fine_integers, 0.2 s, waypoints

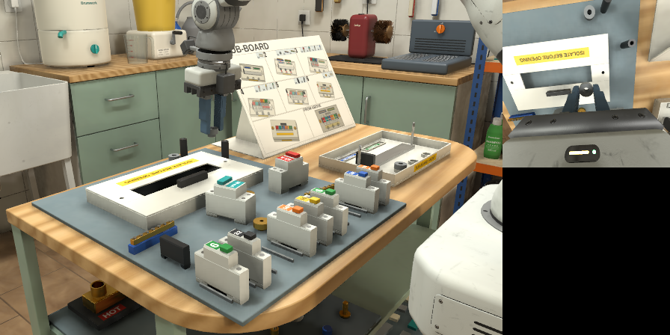R 665 18 129, 10 -1 -99, -4 -100 1, 26. Base. Camera -10 674 373, 62 -71 -34, -76 -65 -1
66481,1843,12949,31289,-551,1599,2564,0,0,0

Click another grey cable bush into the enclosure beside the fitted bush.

63241,-2526,12972,31253,-559,1542,144,0,-6,6
